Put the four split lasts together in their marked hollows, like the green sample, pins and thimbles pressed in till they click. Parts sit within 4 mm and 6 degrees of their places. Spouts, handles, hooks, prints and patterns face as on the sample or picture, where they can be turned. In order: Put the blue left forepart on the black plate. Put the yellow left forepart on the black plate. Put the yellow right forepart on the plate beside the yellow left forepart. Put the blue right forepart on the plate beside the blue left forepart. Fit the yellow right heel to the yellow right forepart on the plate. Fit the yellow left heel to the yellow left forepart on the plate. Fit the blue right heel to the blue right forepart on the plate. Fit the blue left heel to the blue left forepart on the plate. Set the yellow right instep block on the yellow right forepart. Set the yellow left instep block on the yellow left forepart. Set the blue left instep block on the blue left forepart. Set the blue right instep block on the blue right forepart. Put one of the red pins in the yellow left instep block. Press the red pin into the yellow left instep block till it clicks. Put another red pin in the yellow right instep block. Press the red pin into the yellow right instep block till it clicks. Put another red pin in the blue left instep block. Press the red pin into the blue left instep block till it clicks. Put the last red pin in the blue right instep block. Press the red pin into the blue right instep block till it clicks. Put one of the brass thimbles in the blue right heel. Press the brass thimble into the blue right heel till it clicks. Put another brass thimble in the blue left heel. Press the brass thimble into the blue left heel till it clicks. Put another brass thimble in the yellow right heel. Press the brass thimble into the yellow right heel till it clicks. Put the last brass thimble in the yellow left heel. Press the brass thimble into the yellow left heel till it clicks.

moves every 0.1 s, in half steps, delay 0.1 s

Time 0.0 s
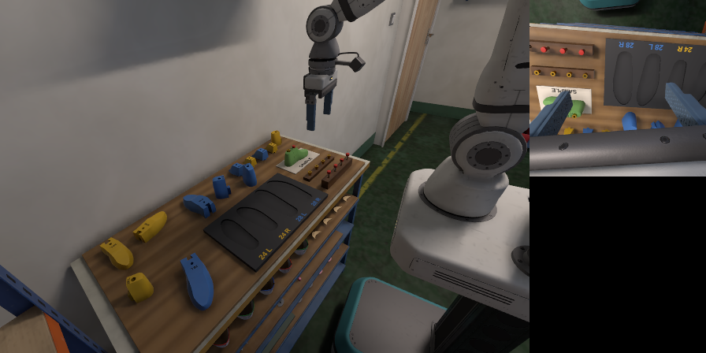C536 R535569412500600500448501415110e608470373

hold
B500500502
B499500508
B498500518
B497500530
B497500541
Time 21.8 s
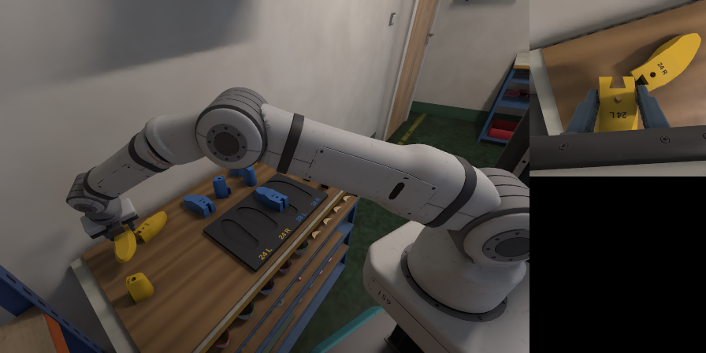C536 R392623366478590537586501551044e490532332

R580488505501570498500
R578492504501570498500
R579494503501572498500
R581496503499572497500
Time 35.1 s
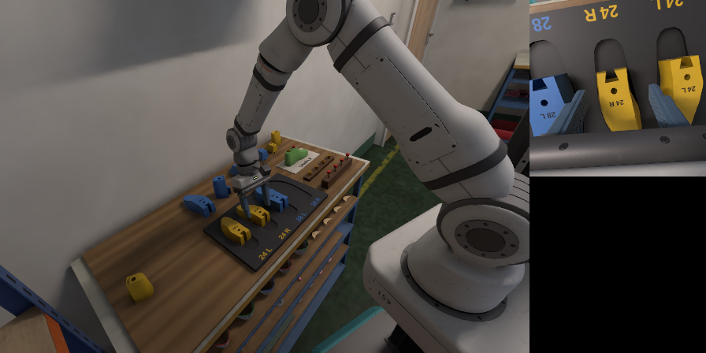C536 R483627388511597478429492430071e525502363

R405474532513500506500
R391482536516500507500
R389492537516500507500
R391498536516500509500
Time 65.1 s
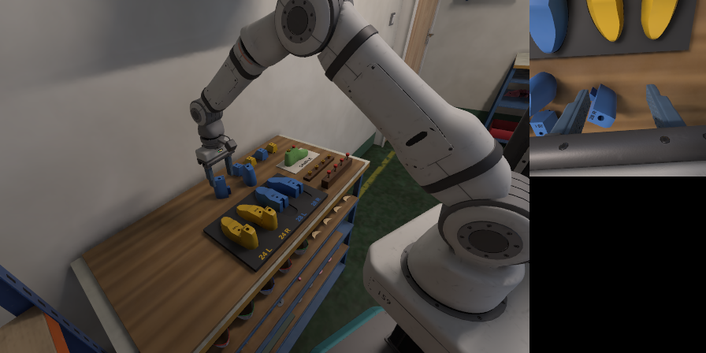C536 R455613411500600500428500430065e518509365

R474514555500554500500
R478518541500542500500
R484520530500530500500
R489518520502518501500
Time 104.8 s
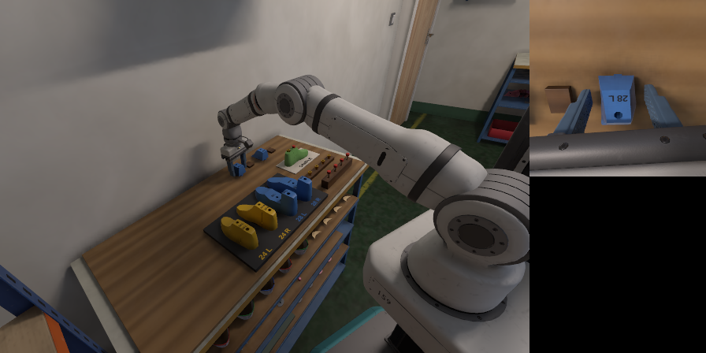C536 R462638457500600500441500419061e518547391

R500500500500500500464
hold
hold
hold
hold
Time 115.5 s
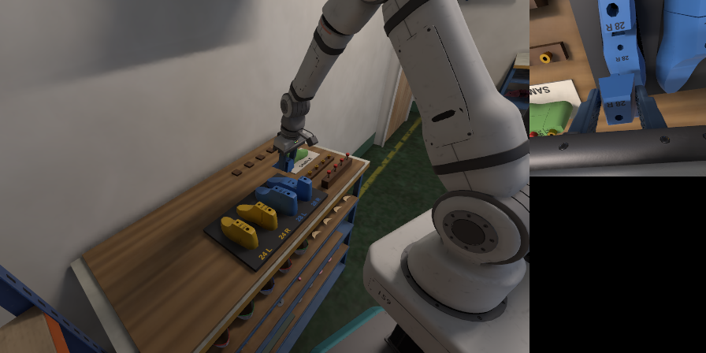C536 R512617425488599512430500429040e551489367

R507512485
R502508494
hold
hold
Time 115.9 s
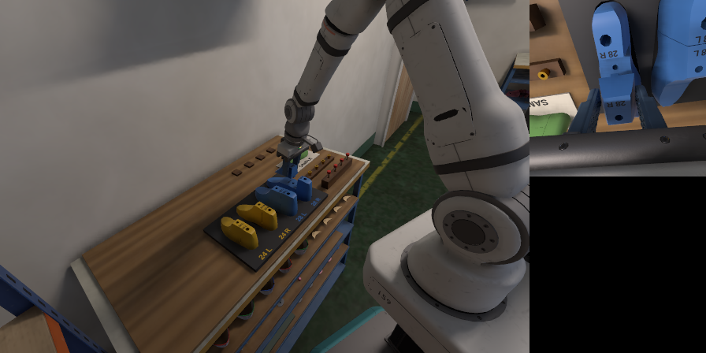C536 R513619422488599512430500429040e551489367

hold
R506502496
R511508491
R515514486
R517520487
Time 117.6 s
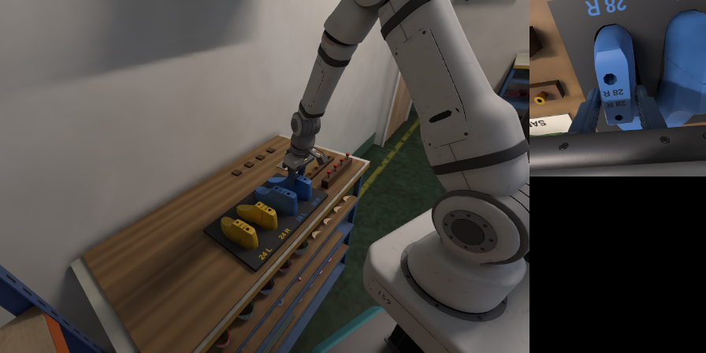C536 R518628419488599512430500429040e550492370

hold
R500498500
R498488499
R500478500
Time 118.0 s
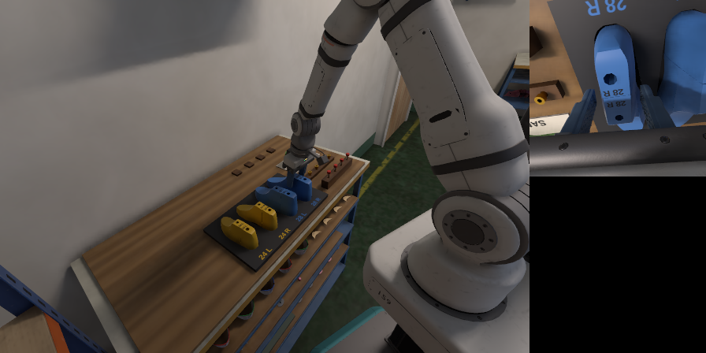C536 R518628419488599512430500429051e550491370

R500460500
R504448501
R523446507497498497500
R549456518494496494500
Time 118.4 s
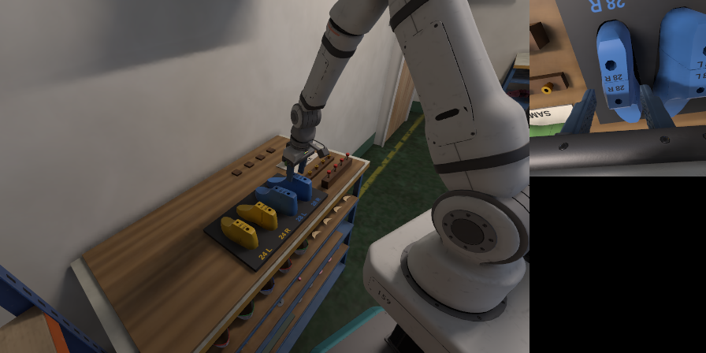C536 R518619419488599512430500429051e554486364

R577480529492496491500
R596502535491494489500
R596520535491494489500
R585528530490494491500
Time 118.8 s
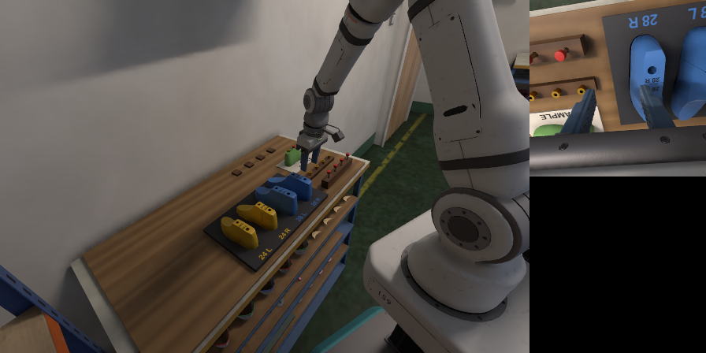C536 R535616426495600505433500426051e562487369

R566530524492496491500
R549526518496496492500
R529520509
R516516503499500497500
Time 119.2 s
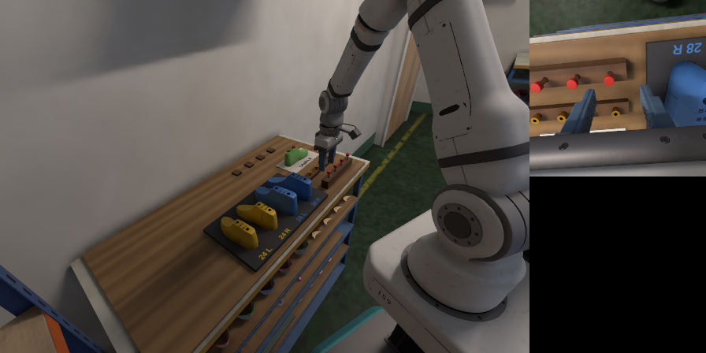C536 R548622431500600500435500424051e565491375

R506510502
hold
hold
hold
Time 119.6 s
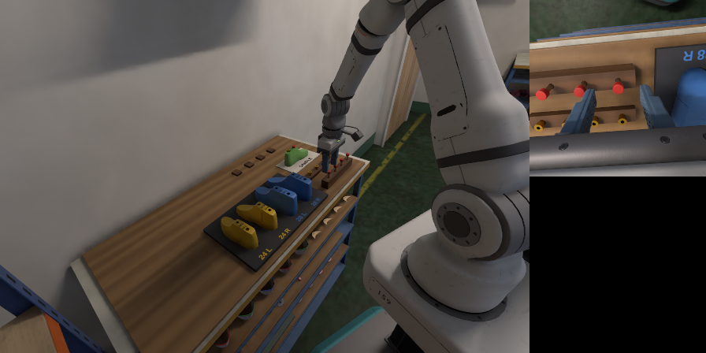C536 R550623431500600500435500424051e565492377

R499510497500500500483
R499520497
R501524498
R500518500
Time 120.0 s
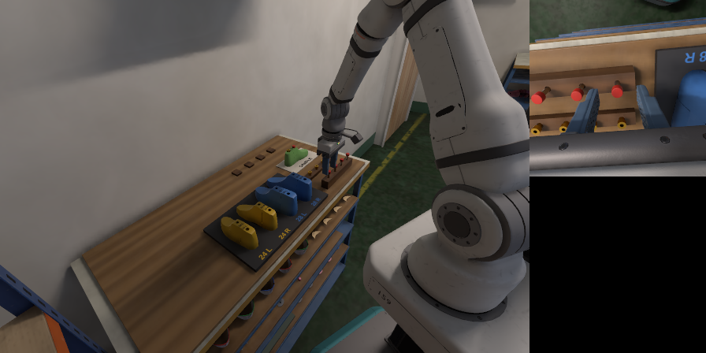C536 R550627431501600500435500424034e564493378

R500510500
hold
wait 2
R500500500500500500466
hold
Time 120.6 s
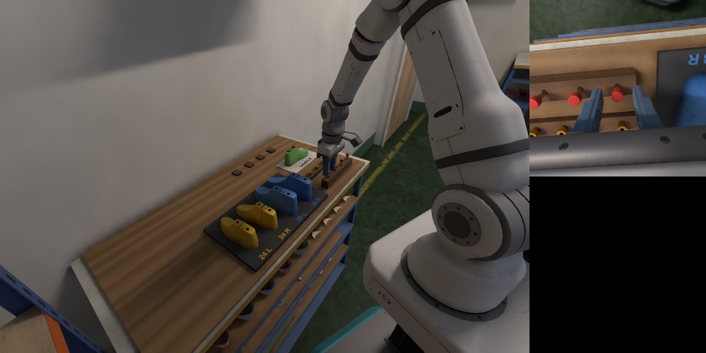C536 R550628431500600500435500424034e564494379

hold
hold
hold
hold
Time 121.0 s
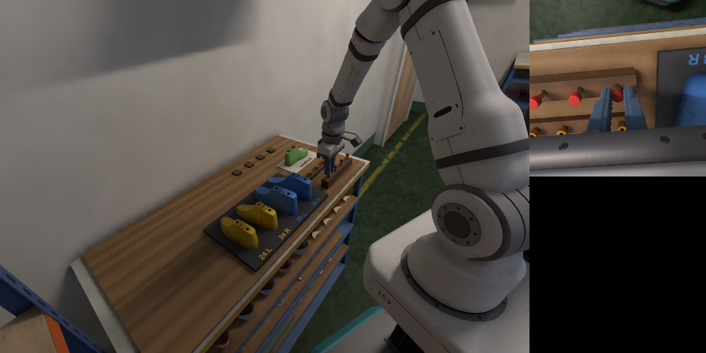C536 R550628431500600500435500424012e564494379

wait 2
R500492500
R500482500
R500466500
R500450500
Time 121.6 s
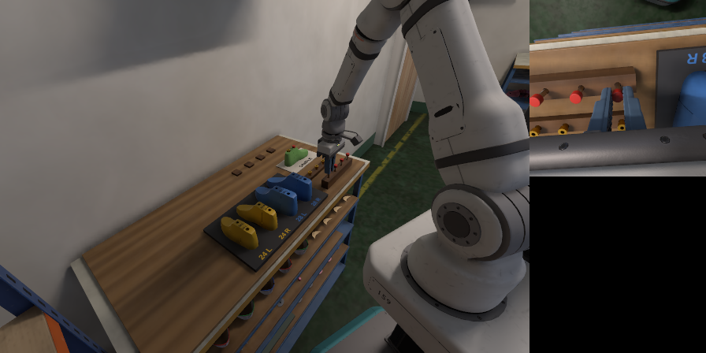C536 R550626431500600500435500424012e565492377

R493438496
R482430486
R459430470
R434434449
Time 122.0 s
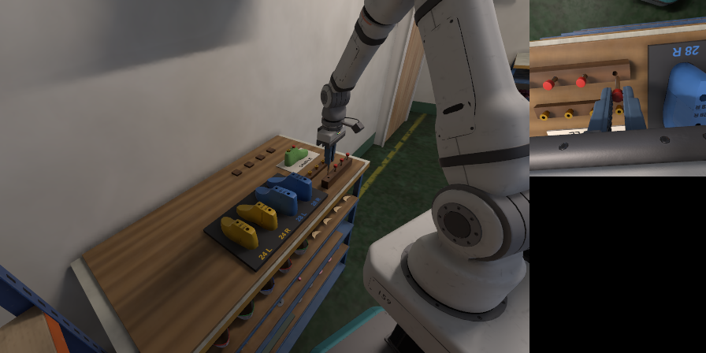C536 R547612429501600500435500424012e565485367

R416446435
R407458430
R404470427
R402478426
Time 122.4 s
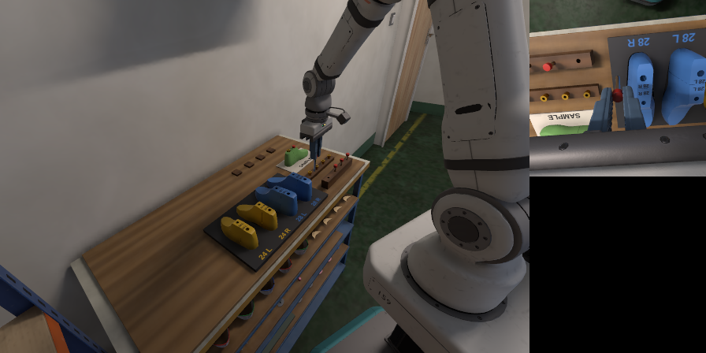C536 R529601415501600501435501424011e560480353

R401484424
R399488423
R399494423
R401498424
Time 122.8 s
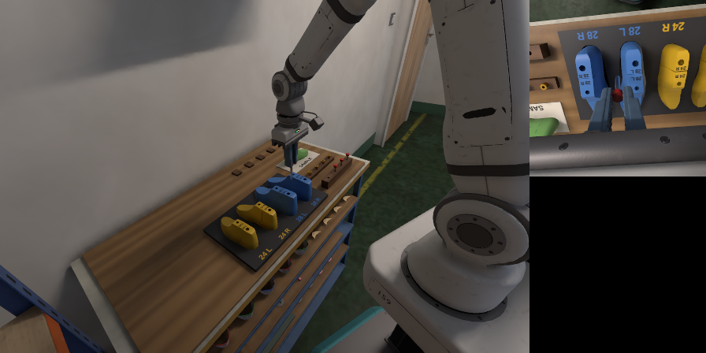C536 R508598398501600501435501424011e553479346

R401502424497500501500
R398506425
R403510429
R414514434
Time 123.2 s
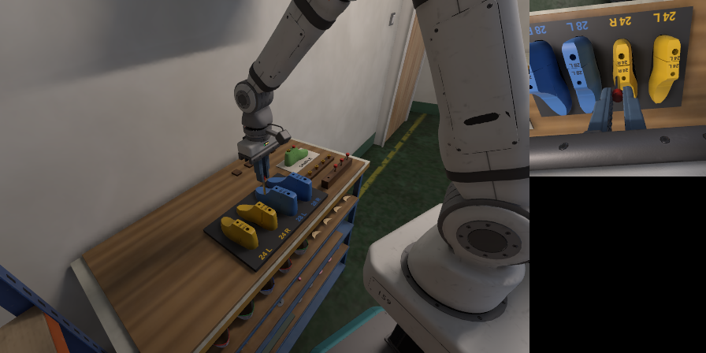C536 R487598382501600500435501424011e544481341

R429520445
R446524459
R462524473
R480520485
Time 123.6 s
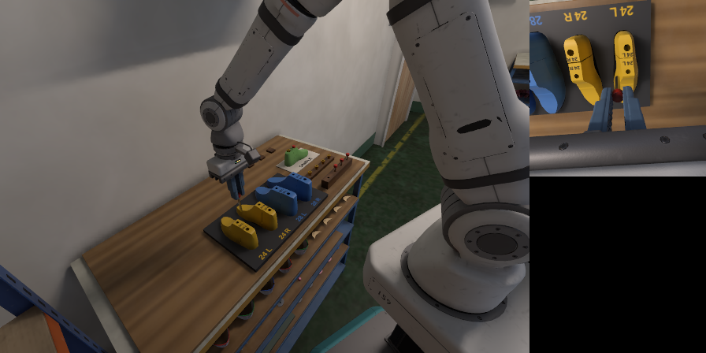C536 R474602371501600500435501424011e535484340

R491512495
R498506499
hold
hold
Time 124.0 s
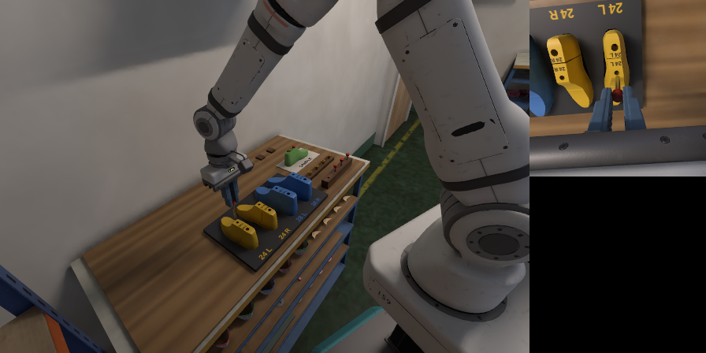C536 R472605370500600500435500424011e534485340

hold
R502506501
R504516499
R503520499
R500520500
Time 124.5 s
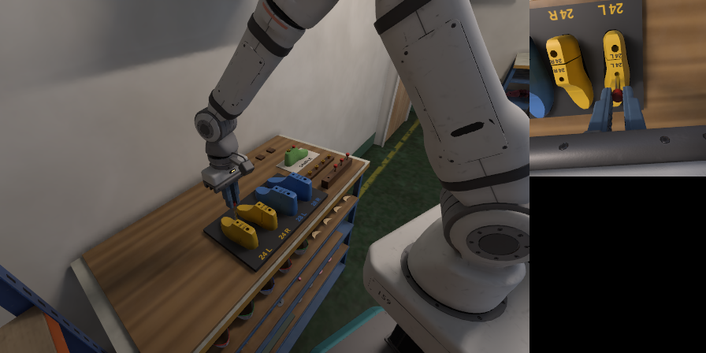C536 R472607370500600500435500424011e533486340

R500520500
R502522501
R502520501
R500520500
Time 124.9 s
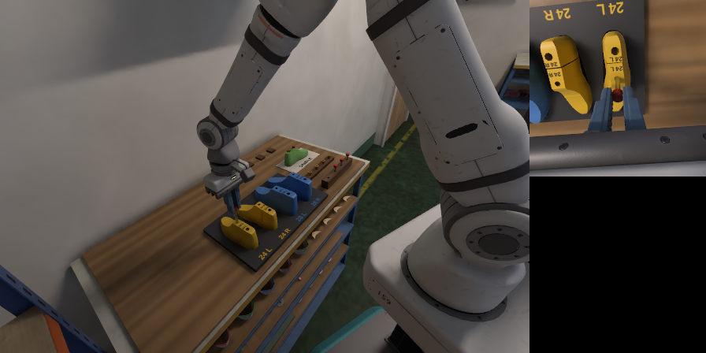C536 R472612370501600500435500424011e530488342

R500520500
R500520500
R500518500
R500524500
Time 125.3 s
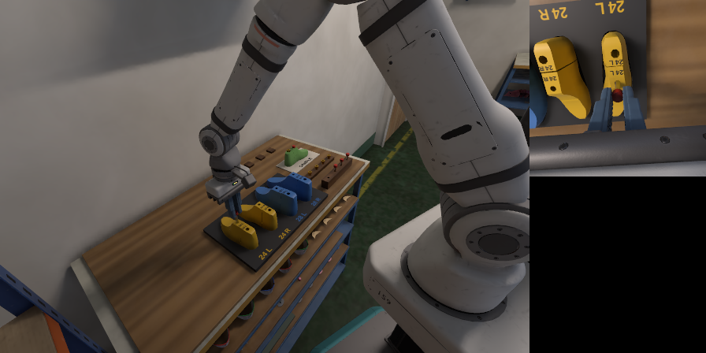C536 R472615370500600500435500424011e528489343

R500522500
R503520499
R503522499
hold
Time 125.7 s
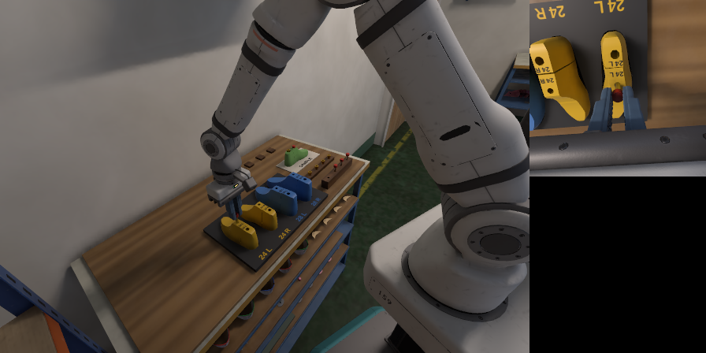C536 R472617370500600500435500424012e527490343

hold
hold
R500514500500500500521
R500512500
hold
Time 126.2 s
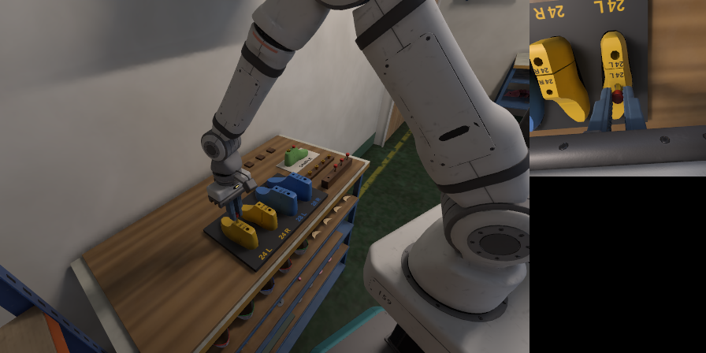C536 R472618370500600500435500424013e527490343

R500510500
R500490500
R503478499500500500500
R503474503
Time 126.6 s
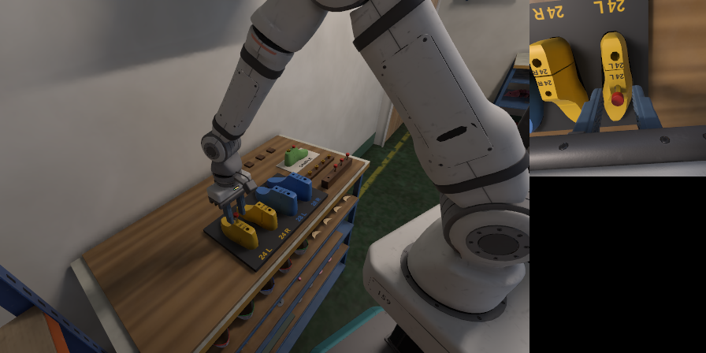C536 R472617370500600500435500424033e528490343

R506476508
R512482514
R517494518
R514508515
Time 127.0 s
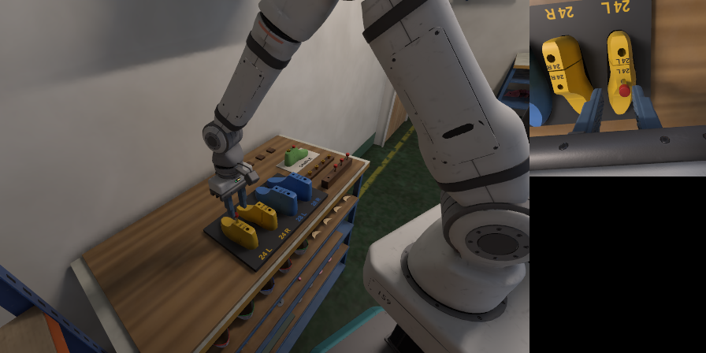C536 R475614372500600500435500424033e531488343

R508516509
R505520504
R504524501
R502532501
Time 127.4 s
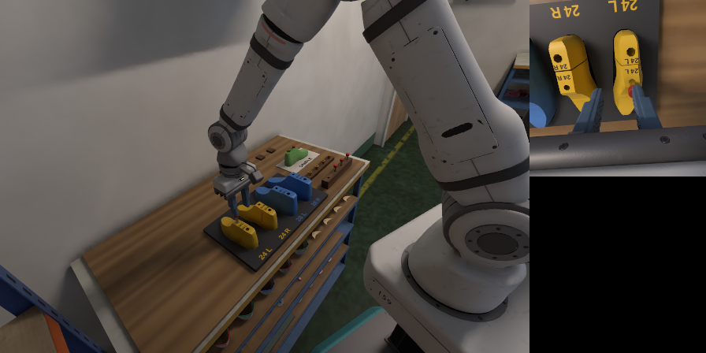C536 R476615374499600500435499424033e530488345

R502538501
R502532501
R503530499
R502530501
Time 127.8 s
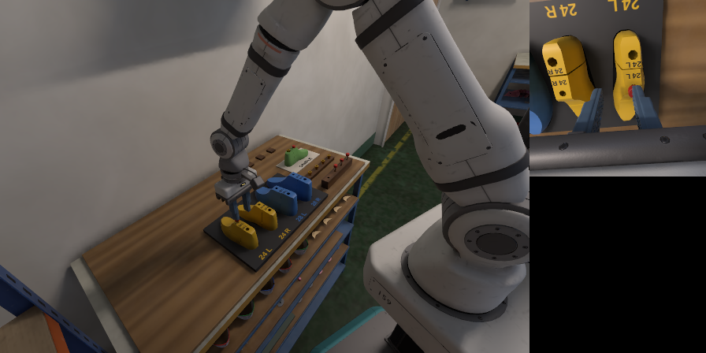C536 R476620374499600499435499424033e528491346

R502528501
hold
hold
R502508501
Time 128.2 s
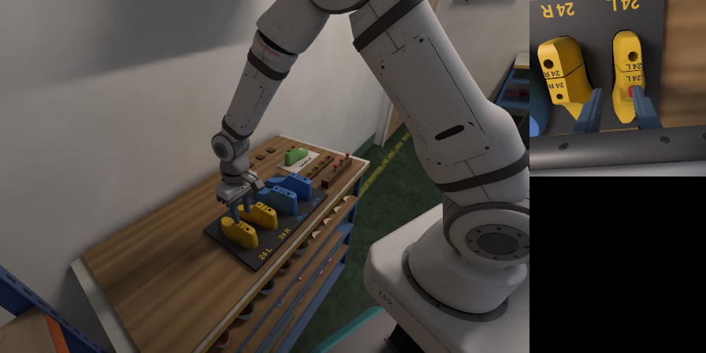C536 R475621374498600499435498424033e527491347

R505496504
R517482512
R534468526
R557466546
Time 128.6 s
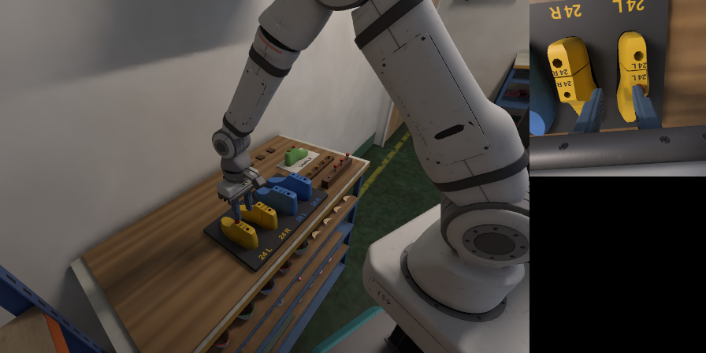C536 R479618376500600500435499424033e531489346

R576474563
R592484574
R597490576
R597494578
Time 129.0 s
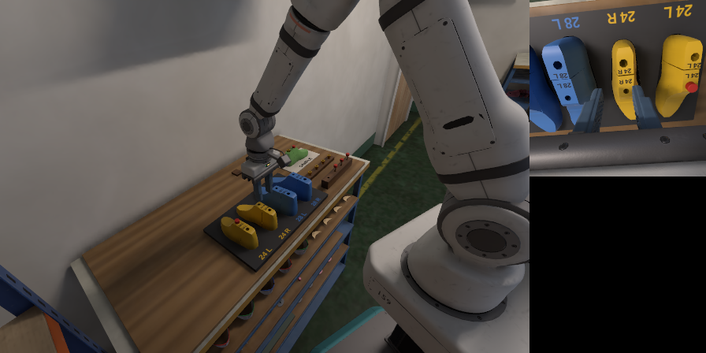C536 R497614391500600499435499424033e542485352

R599496578
R599500578
R599502578
R599504578
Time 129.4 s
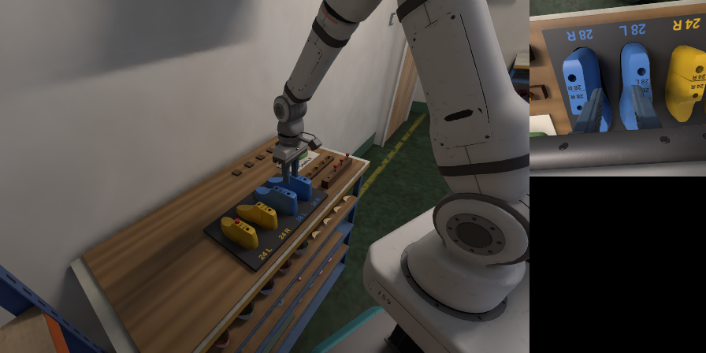C536 R518613408500600499435499424033e552484359

R598506580
R598510580
R597514578
R593518576
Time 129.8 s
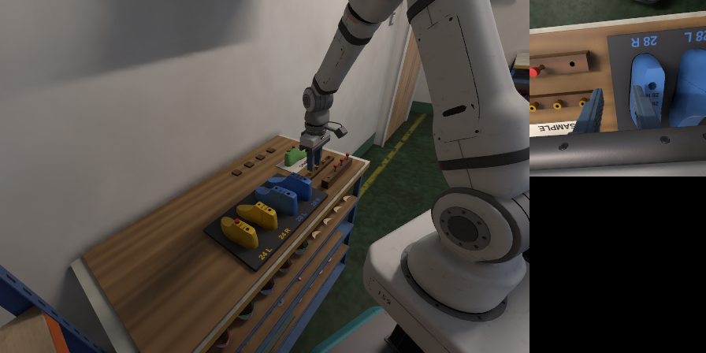C536 R539615425500600499435499424033e561487369

R590522571
R577526561
R560528549
R536536531
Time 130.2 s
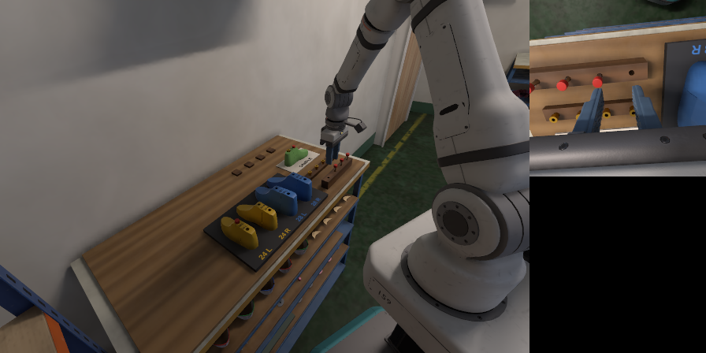C536 R555620438500600499435499424033e568493379

R518540514503498499500
R505534504
R500522500
R498512499
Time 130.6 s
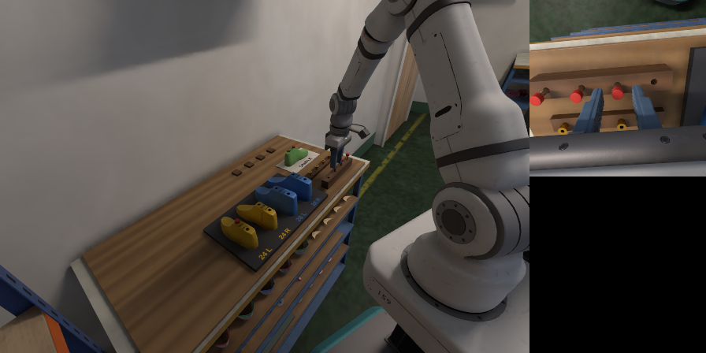C536 R558627440500600500435500424033e569497383

hold
R500500500
hold
R500500500500502500467
hold
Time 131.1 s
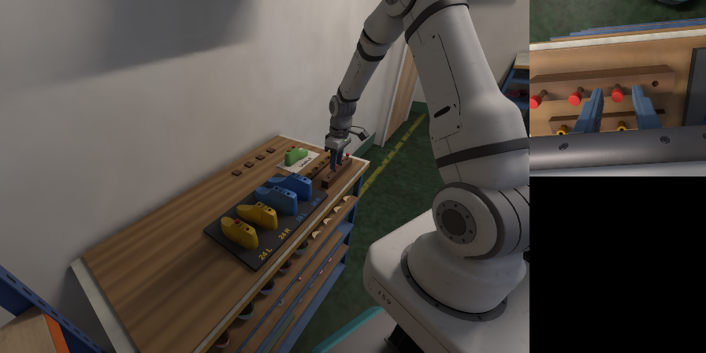C536 R558628440500600500435500424033e569497384

R500500500500500500500
hold
hold
hold
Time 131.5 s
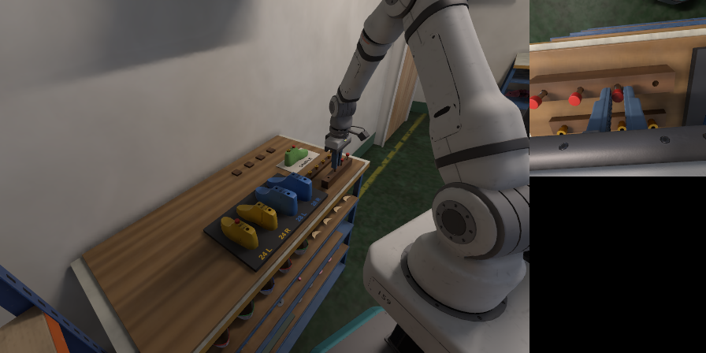C536 R558628440500600500435500424012e569497384

R500498500
R500488500
R498474499
R498456499
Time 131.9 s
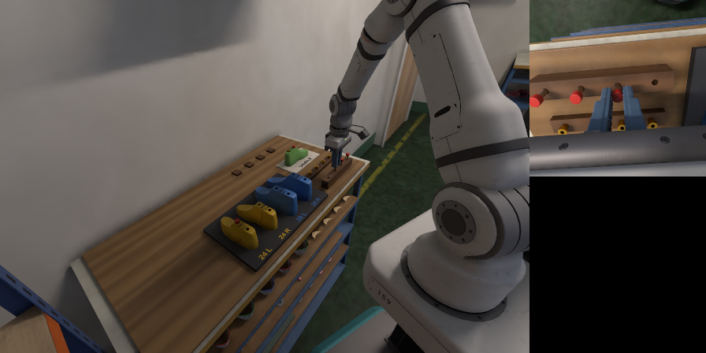C536 R558625440500600500435500424012e569496382

R496444499
R485436489
R466436474
R439442455
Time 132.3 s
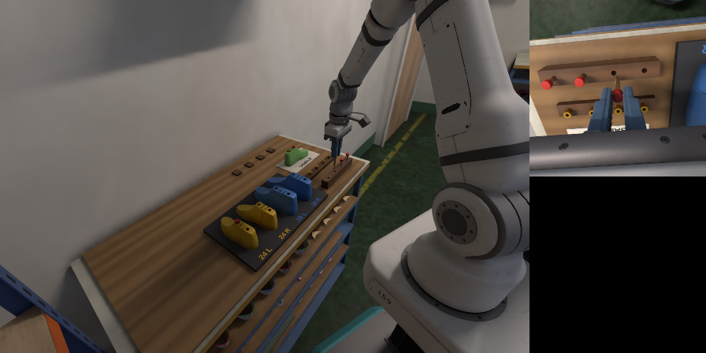C536 R554613437500600500435500424012e569489373

R416450441
R405460431
R401468428
R400476427
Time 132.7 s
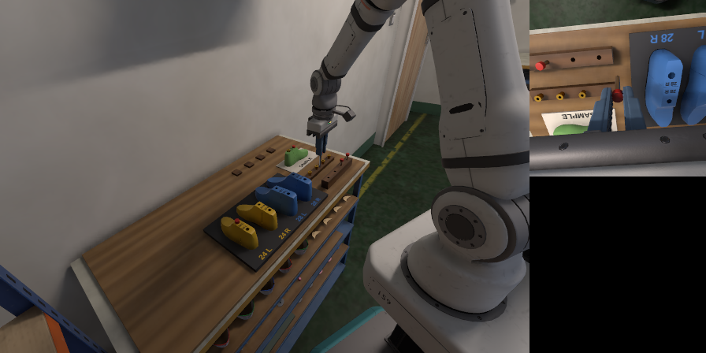C536 R535604423501600501435501424012e562482361

R400480427
R400484425
R398488425
R398494427497498501500
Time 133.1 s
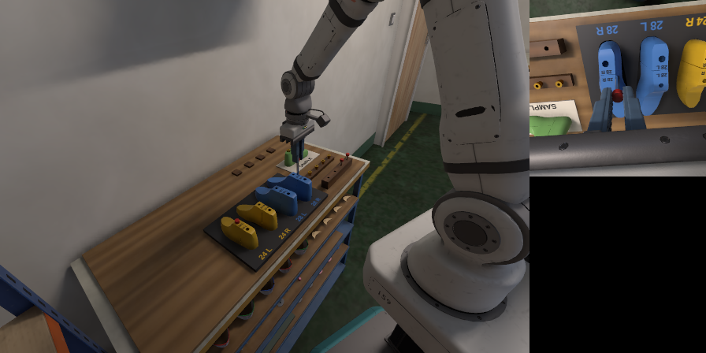C536 R514600407501600501435501424012e555480352

R399498429
R408504434
R419510440
R436516452
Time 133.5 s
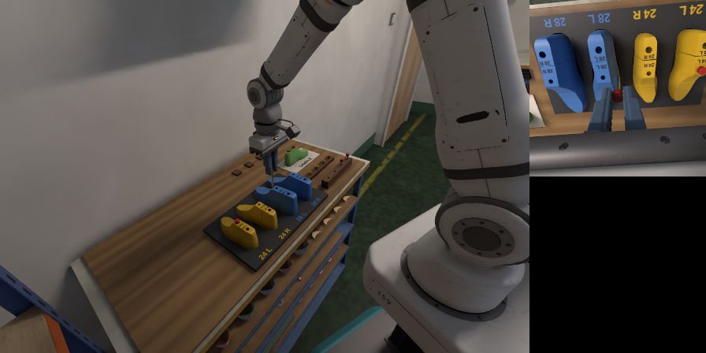C536 R495600393501600500436501424012e547481347

R450520465
R471520480
R486516491
R497510497
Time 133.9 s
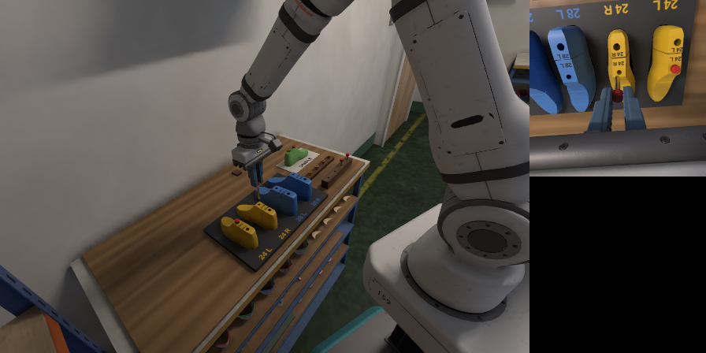C536 R487604388500600500436500423012e541483347

R500504500
hold
hold
R501506498501500503500
R501514496
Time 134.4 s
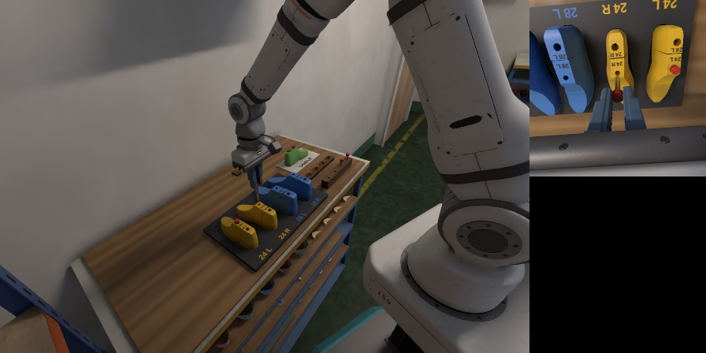C536 R487605387500600500436500424012e541484347

R503518499501500503500
R502520501
R500522500
R500520500
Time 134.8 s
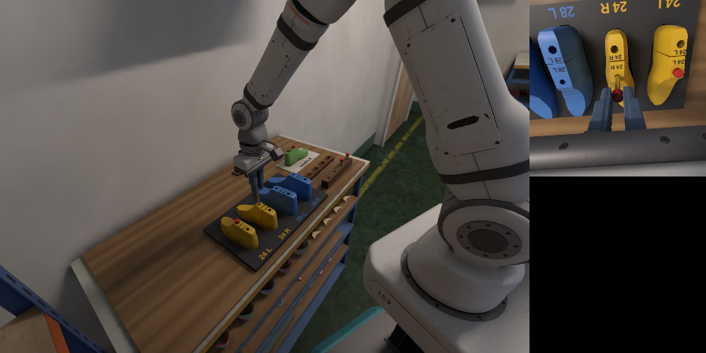C536 R487610387498600500436499424012e540485348

R500520500
R500520500
R500520500
R500518500
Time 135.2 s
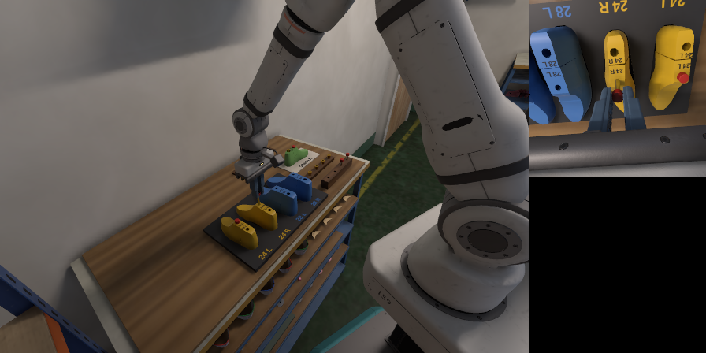C536 R487614387499600500436499423012e537487350

R500516500
R500516500
R501512498
hold
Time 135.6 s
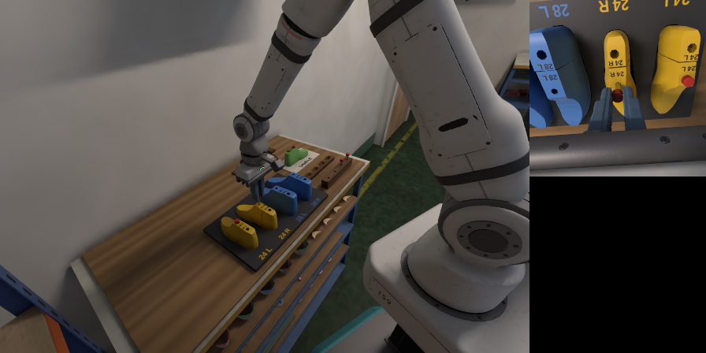C536 R487616387499600501436500423011e536488351

R501504498
hold
R500504500500500500521
hold
R500502500
hold
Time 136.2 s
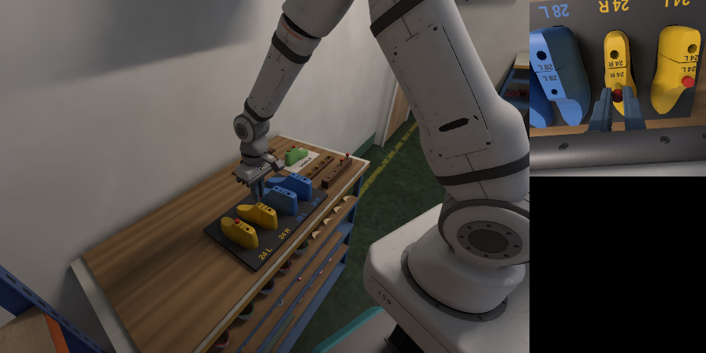C536 R488617387498600501436500423016e536488351

R500498500
R500490500
R500482500
R504482506
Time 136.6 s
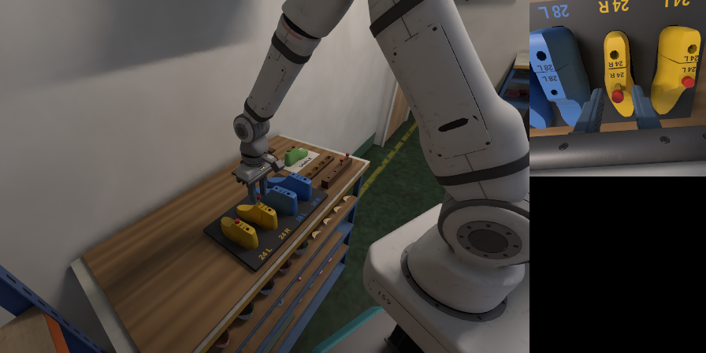C536 R487616387498600501436500423032e537487350

R510486514
R515496520
R515504520
R510512514
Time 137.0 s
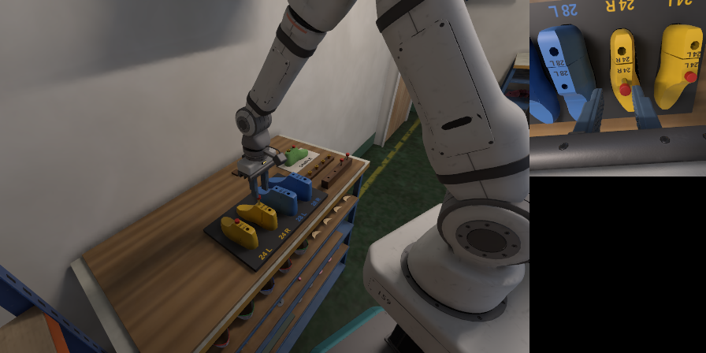C536 R490614390498600501436500423032e539486351

R504518506
R500520500
R501526498
R500532500
